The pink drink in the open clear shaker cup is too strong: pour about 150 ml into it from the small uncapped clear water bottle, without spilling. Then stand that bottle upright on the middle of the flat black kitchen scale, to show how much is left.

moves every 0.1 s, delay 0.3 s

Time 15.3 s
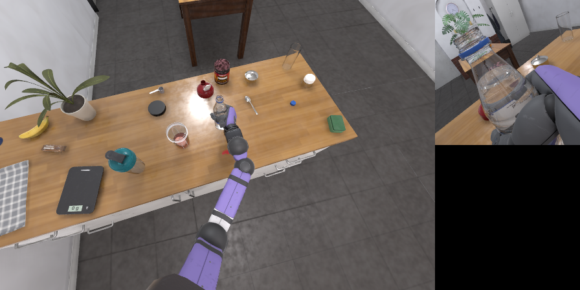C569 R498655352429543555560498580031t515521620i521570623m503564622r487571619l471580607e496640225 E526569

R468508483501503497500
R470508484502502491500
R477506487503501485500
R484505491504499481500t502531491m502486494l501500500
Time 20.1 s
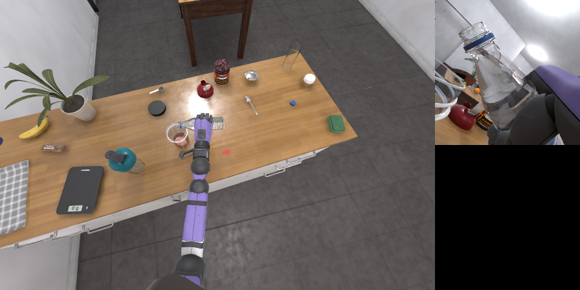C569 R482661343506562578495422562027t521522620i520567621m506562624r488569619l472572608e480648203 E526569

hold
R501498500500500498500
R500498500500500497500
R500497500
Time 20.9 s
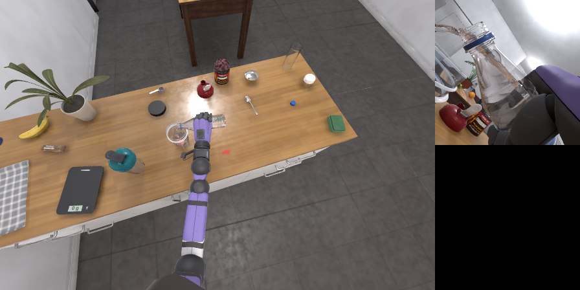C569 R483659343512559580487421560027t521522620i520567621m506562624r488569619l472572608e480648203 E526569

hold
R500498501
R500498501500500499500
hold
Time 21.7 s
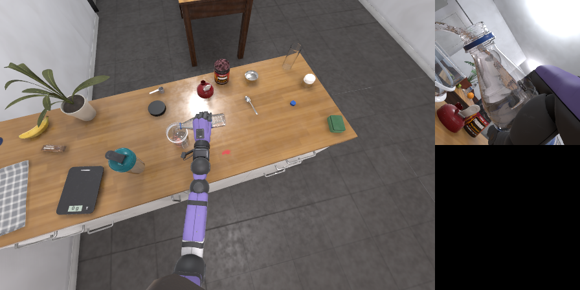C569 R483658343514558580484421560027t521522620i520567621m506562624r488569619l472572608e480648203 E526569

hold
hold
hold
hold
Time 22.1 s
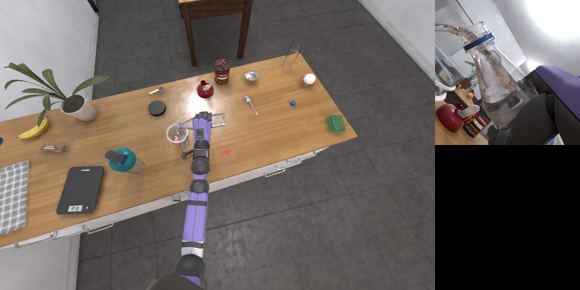C569 R483658343515558580483421560027t521522620i520567621m506562624r488569619l472572608e480648203 E526569

hold
hold
hold
hold
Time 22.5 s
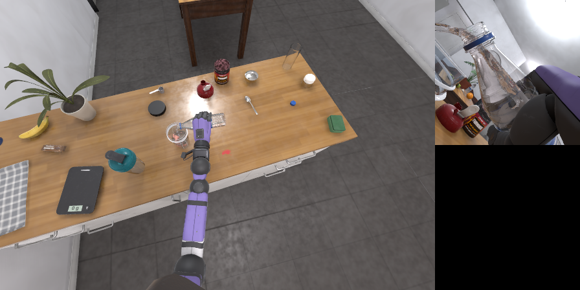C569 R483658343515558580483421560027t521522620i520567621m506562624r488569619l472572608e480648203 E526569

hold
hold
hold
hold
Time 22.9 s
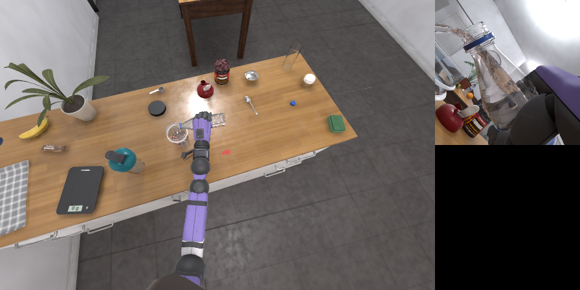C569 R483658343515558580483421560027t521522620i520567621m506562624r488569619l472572608e480648203 E526569

hold
hold
hold
hold
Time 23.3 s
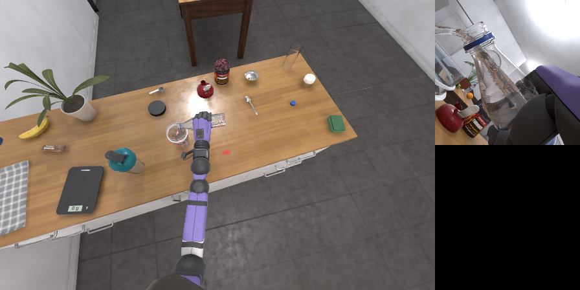C569 R483658343515558580483421560027t521522620i520567621m506562624r488569619l472572608e480648203 E526569

hold
hold
hold
hold
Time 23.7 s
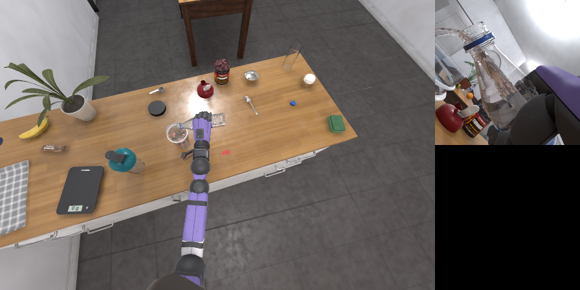C569 R483658343515558580483421560027t521522620i520567621m506562624r488569619l472572608e480648203 E526569

hold
hold
hold
hold
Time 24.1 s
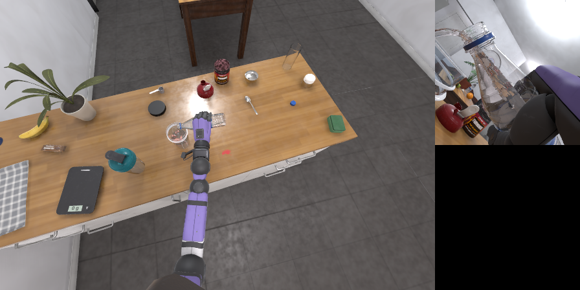C569 R483658343515558580483421560027t521522620i520567621m506562624r488569619l472572608e480648203 E526569

hold
hold
hold
hold
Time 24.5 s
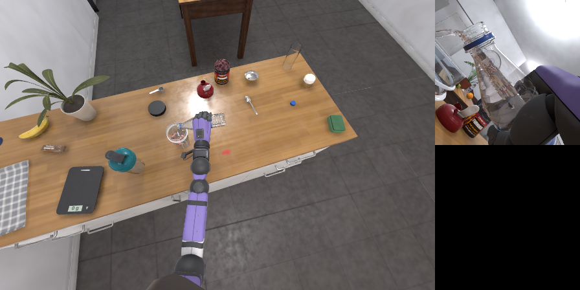C569 R483658343515558580483421560027t521522620i520567621m506562624r488569619l472572608e480648203 E526569

hold
hold
hold
R500499500500500499500
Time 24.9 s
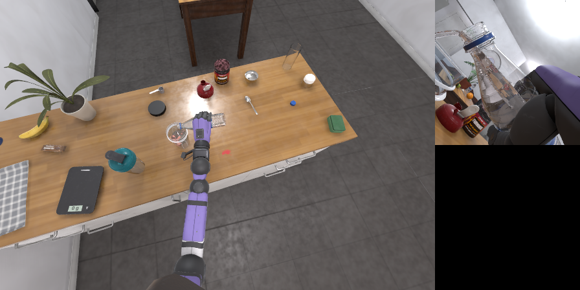C569 R483658343515558580483421560027t521522620i520567621m506562624r488569619l472572608e480648203 E526569

hold
R501499500500499498500
R501498500
R501498500501499498500
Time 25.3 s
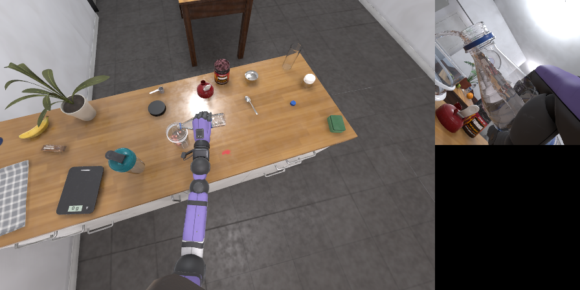C569 R483658343516557580483421559027t521522620i520567621m506562624r488569619l472572608e480648203 E526569

hold
hold
hold
hold
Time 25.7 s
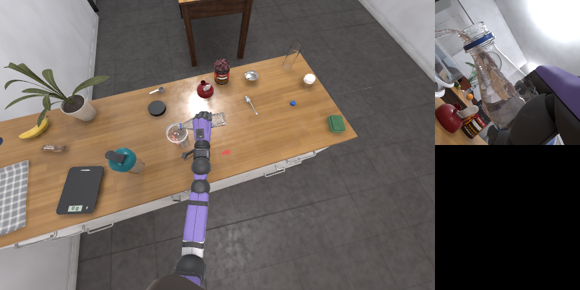C569 R483657343516556581480421558027t521522620i520567621m506562624r488569619l472572608e480648203 E526569

hold
R500501500499500502500
R500502500499500505500
R499504500498500509500
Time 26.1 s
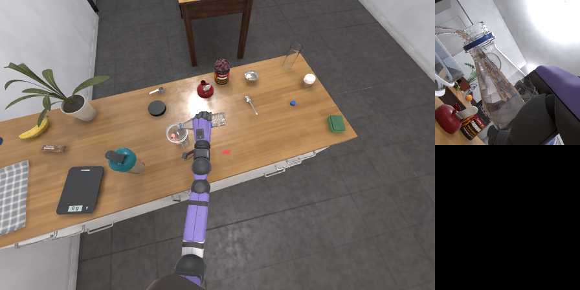C569 R483658343516556581480421558027t521522620i520567621m506562624r488569619l472572608e480648203 E526569

R499506500497500511500
R498507500496500514500
R497506499496500515500
R496505499496500517500
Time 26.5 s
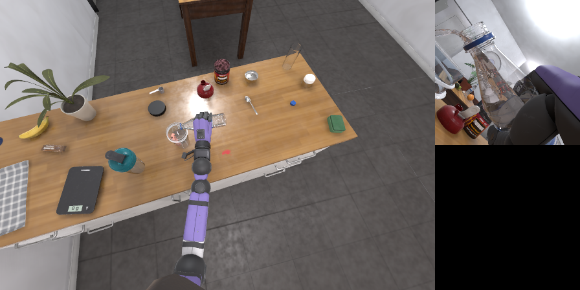C569 R483660343509560580489421560027t521522620i520567621m506562624r488569619l472572608e480648203 E526569

R495505499496500518500
R494504499495500518500
R493502498495500517500
R493500498496500516500
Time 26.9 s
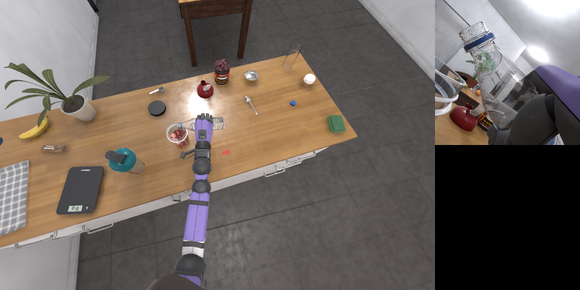C569 R481662342497564577504423564027t521522620i520567621m506562624r488569619l472572608e480648203 E526569

R494500499497500514500
R496501500497500511500
R499502500498500509500
R500502500498500506500
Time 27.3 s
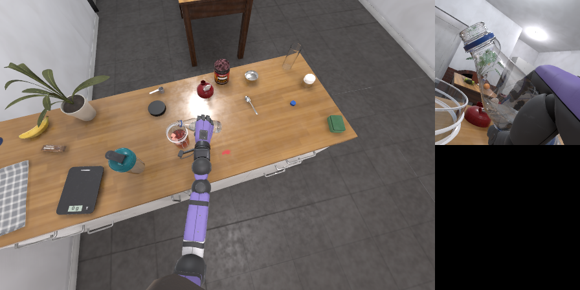C569 R478663342481566573522431568027t521522620i520567621m506562624r488569619l472572608e480648203 E526569

R501502500499500504500
hold
hold
hold
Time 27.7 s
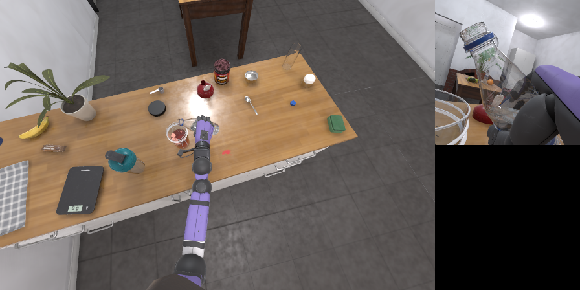C569 R477664342473565571530436570027t521522620i520567621m506562624r488569619l472572608e480647203 E526569

hold
hold
hold
hold
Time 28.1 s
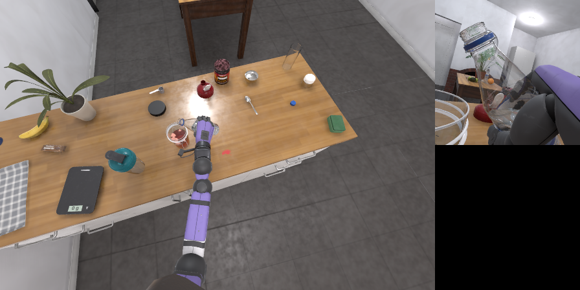C569 R477664342473565571531436570027t521522620i520567621m506562624r488569619l472572608e480647203 E526569

hold
hold
hold
R500500500499500501500
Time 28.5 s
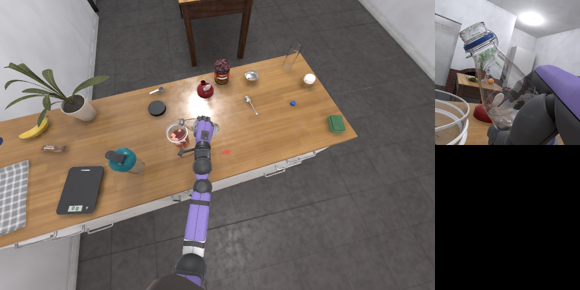C569 R477664342473565571531436570027t521522620i520567621m506562624r488569619l472572608e480647203 E526569

R500501500499500503500
R501502500499500505500
R502503500498500508500
R502502501497500511500
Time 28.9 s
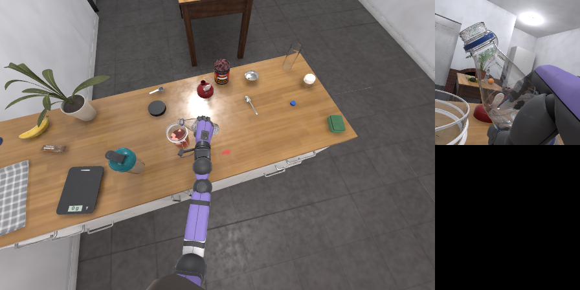C569 R477665342472565571532437571027t521522620i520567621m506562624r488569619l472572608e480647203 E526569

R504501498496500514500
R506496484496500516500
R507491466497501517500
R502489451497503516500
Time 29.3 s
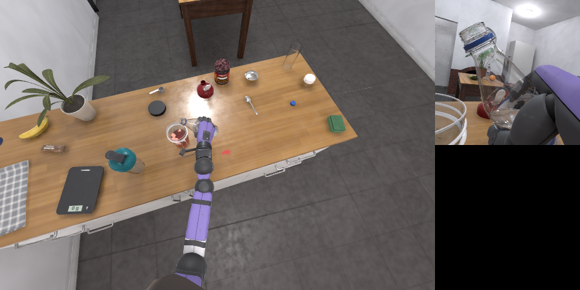C569 R477666342464563569539443572027t521522620i520567621m506562624r488569619l472572608e481647204 E526569

R494488446498504515500
R486489446498503513500
R480490448498502512500
R473491451498500511500
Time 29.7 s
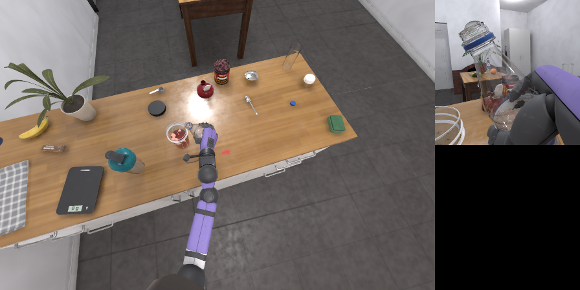C569 R478662327452556567553457573027t521522620i520567621m506562624r488569619l472572608e478648188 E526569

R467493453498499510500
R464495456497497509500
R462495458497495509500
R460495461497493508500
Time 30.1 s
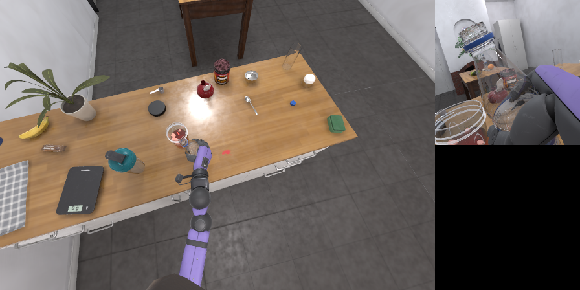C569 R468658304443548567561470573027t521522620i520567621m506562624r488569619l472572608e476645167 E526569

R459497462497491507500
R458497463497490506500
R457497463498489506500
R456497464498487505500
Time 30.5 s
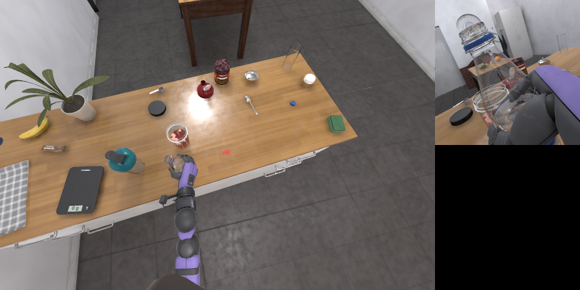C569 R452656287433544559557481580027t521522620i520567621m506562624r488569619l472572608e485640153 E526569

R456497465498486505500
R455497467499485503500
R454497468500484502500
R451497470500484501500
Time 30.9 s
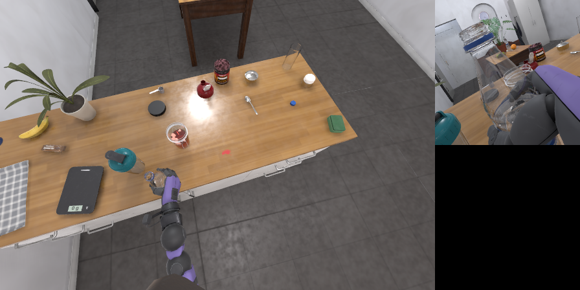C569 R436655274422541548547486587027t521522620i520567621m506562624r488569619l472572608e502636151 E526569

R450498472499485500500
R447498478499487500500
R445497484500489500500
R442496490500491500500
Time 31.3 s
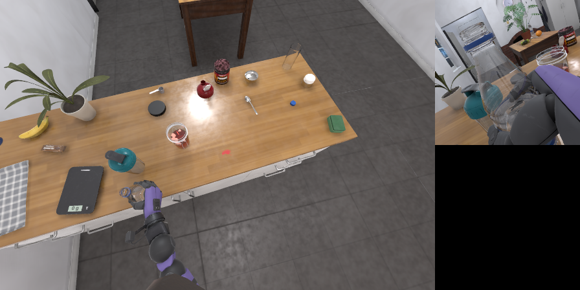C569 R417654261413538530527488595027t521522620i520567621m506562624r488569619l472572608e515637164 E526569

R442496496500493499500
R442497503500496499500
R443497509500497500500
R444497512
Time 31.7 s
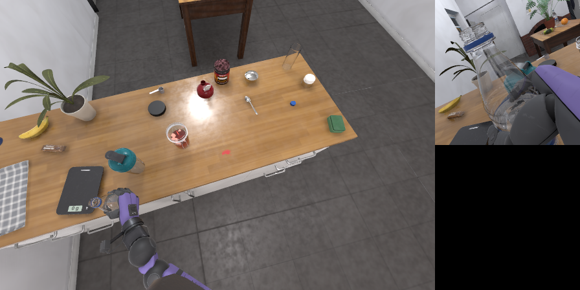C569 R392653254409538516513488598027t521522620i520567621m506562624r488569619l472572608e507643180 E526569

R445496516
R445496517500501499500
R445497519
R446500519500501499500
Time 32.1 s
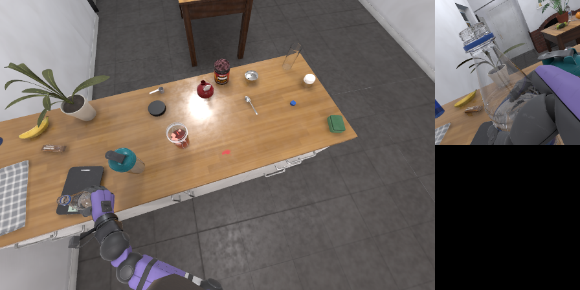C569 R372652258408538514510488599027t521522620i520567621m506562624r488569619l472572608e486648189 E526569

R447501521500502499500
R450504520
R455507518500502500500
R466513515
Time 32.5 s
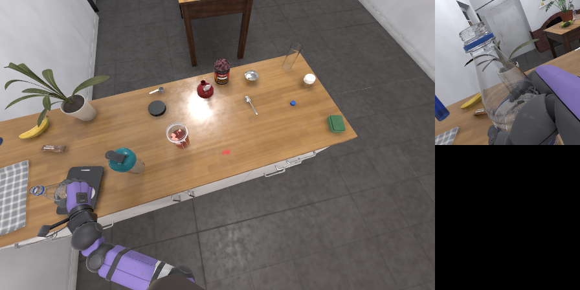C569 R350652265409538515511488599027t521522620i520567621m506562624r488569619l472572608e464647196 E526569

R475516510
R485518506
R492518504
R497514502
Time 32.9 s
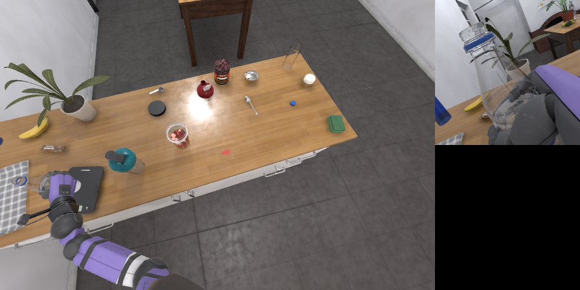C569 R333656272409538517513488598027t521522620i520567621m506562624r488569619l472572608e448643201 E526569

R500510501
R500505500
hold
hold
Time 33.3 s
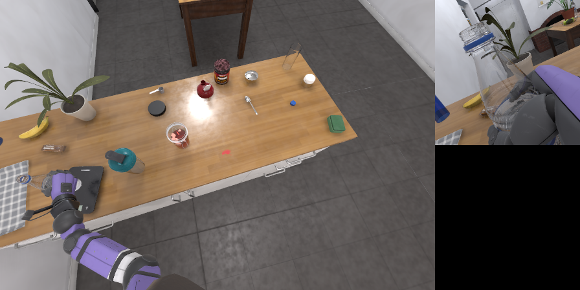C569 R330662273409538517514488598027t521522620i520567621m506562624r488569619l472572608e446641202 E526569

hold
hold
R501501500
R502503500500501500500
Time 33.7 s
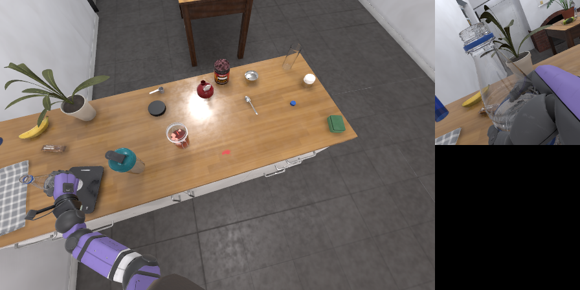C569 R330663273409538517514488598027t521522620i520567621m506562624r488569619l472572608e446641202 E526569

R503505500
R502505499
R502505500499500499500
R502505500
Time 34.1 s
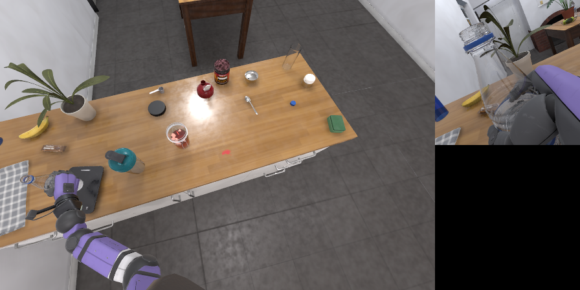C569 R330664273409538518514488598027t521522620i520567621m506562624r488569619l472572608e446642202 E526569

R502505500
R502506500500501500500
R501505500
R500505500
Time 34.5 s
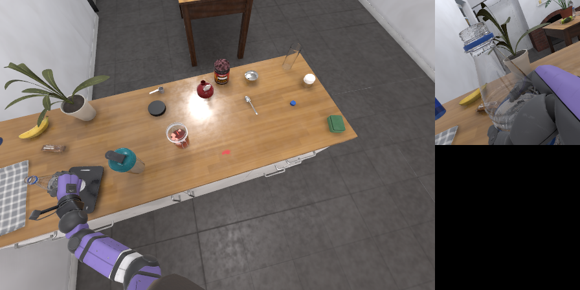C569 R331666273410539518514488598027t521522620i520567621m506562624r488569619l472572608e446642202 E526569

R500505500
R500499500
hold
hold
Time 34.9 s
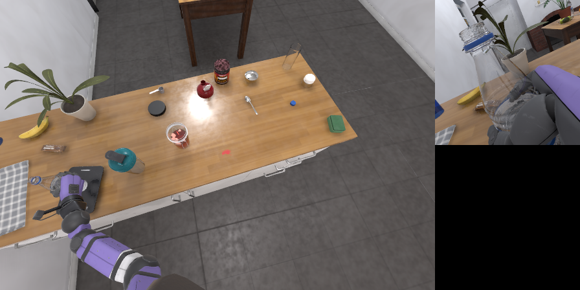C569 R332668273409538519515488598027t521522620i520567621m506562624r488569619l472572608e446642202 E526569

hold
hold
hold
R500500501
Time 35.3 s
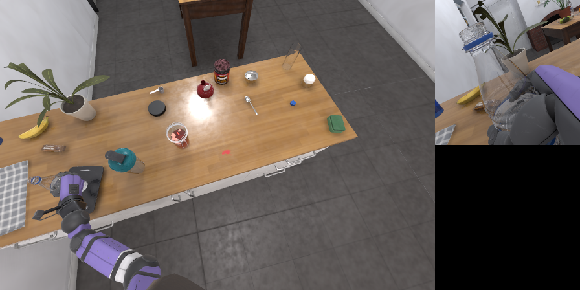C569 R332668273410539518515488598027t521522620i520567621m506562624r488569619l472572608e446642202 E526569

Rt500531489i500488497m499486494r500497499
Rt499511498i500496500m500495499r500499500l500499500
R500500500t500499500i500501500m500501500r500501500l500501500
Rt500498500i500502500m501502500r500502500l500502500
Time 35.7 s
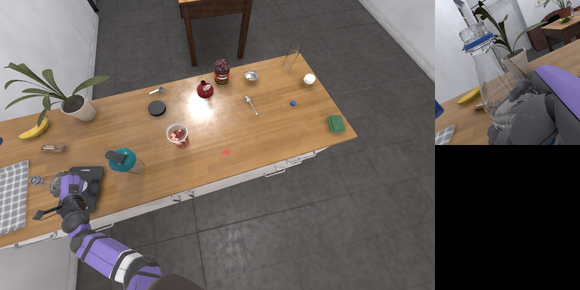C569 R332668273410538518515488598027t521522620i520567621m505562624r488569619l472572608e446642202 E526569

Rt500498499i500502500m501503499r500503500l500503500
Rt499498499i500502500m501503499r500504500l500504500
R500501500t496488501i501515501m500519498r500514500l501512497
Rt494478502i501523500m499526499r500518501l501515496
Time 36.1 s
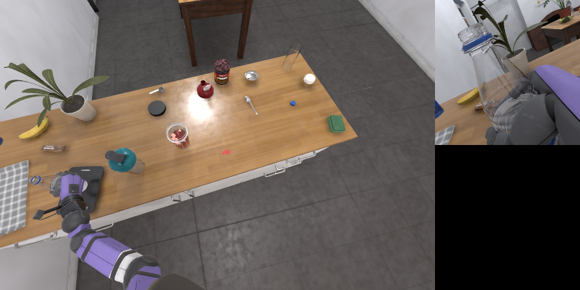C569 R332668273410539518515488598034t522519620i520571622m505565625r488571619l471574608e446642202 E526569

Rt493469500i502536494m499531499r500524500l501517495
Rt496481500i502531490m499524499r500522500l500516493
Rt498492500i502521491
Rt500501501i500501500m499506500l499507496
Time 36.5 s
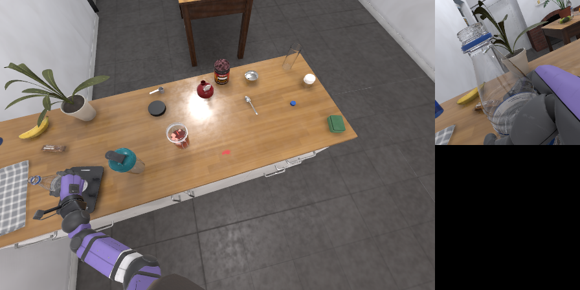C569 R332669273410539518515488598080t517497622i521595622m505591623r487590620l472590604e446642202 E526569

Ri499491504r500503500
R503498499
R507497498
R513495497i500498501
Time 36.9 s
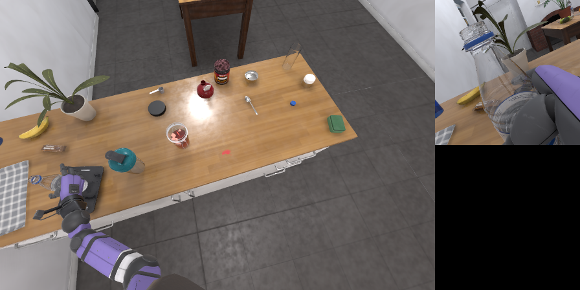C569 R332669273410539518515488598093t515490622i522609617m504605623r487605620l472601598e446642202 E526569

R518492497
R523489496
R527487494
R532483493
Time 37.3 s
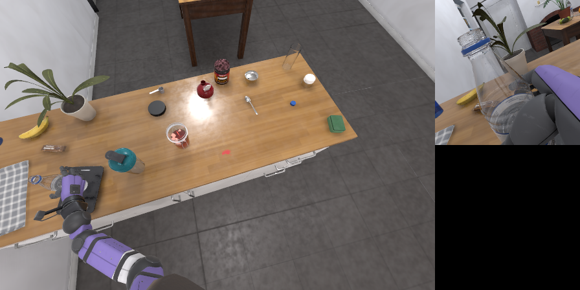C569 R336666272410539519515488598093t515490622i521604619m504605623r487606620l472602598e451643201 E526569

R537479492
R538476492
R535476493
R529478495
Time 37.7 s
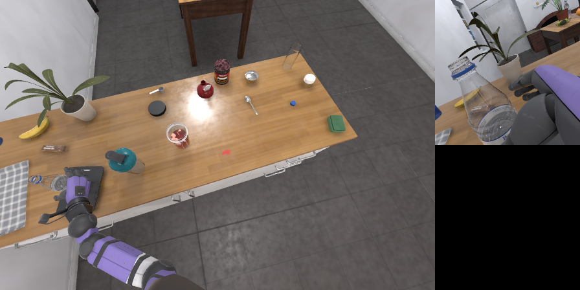C569 R349660270410539518515489598093t515490622i521604619m504605623r487606620l472602598e464647197 E526569

R522482496
R514487496
R508492498
R504496499
